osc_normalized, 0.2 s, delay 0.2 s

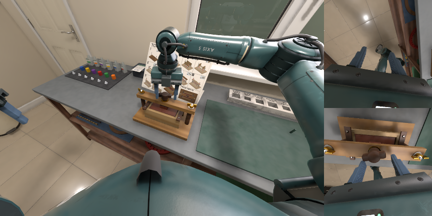R 468 -53 177, -1 0 -100, -19 -98 0, 67. L 328 429 218, -1 -1 -100, 42 -91 0, 60. Base. Camera 109 -6 477, 69 -6 -72, -8 -100 0

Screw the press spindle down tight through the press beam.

[0.000, 0.000, 0.000, 0.000, 0.000, 0.000, -0.21, 0.000, 0.000, 0.000, 0.000, 0.000, 0.000, -0.08, 0.000, 0.000, 0.000]
